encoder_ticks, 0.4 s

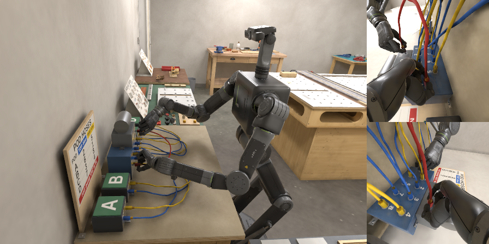R joints 35 18 -30 96 43 -55 -77, 594 -61 165, 82 0 -57, -1 100 -2, 4, tips 19 35 106, 19 61 108, 6 45 62, -10 44 55, -22 42 50. L joints 27 24 -30 81 83 -33 -110, 595 105 68, 82 -17 -54, 4 97 -25, 3, tips 20 -34 107, 19 -58 107, 6 -45 63, -10 -44 56, -22 -42 51. Torso joints 385. Base. Camera 483 1093 784, -10 -90 -43, -99 9 5
2451,2250,1704,3140,2539,1419,1168,4,19,35,106,19,61,108,6,45,62,-10,44,55,-22,42,50,2352,2325,1710,2972,2993,1669,797,3,20,-34,107,19,-58,107,6,-45,63,-10,-44,56,-22,-42,51,385,0,0,2048

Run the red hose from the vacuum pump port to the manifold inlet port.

2449,2250,1705,3147,2540,1421,1170,7,19,33,105,19,62,108,6,45,64,-10,43,56,-21,42,50,2352,2327,1712,2977,2988,1673,803,0,20,-57,92,23,-37,90,6,-45,63,-10,-44,55,-21,-42,51,385,0,0,2048
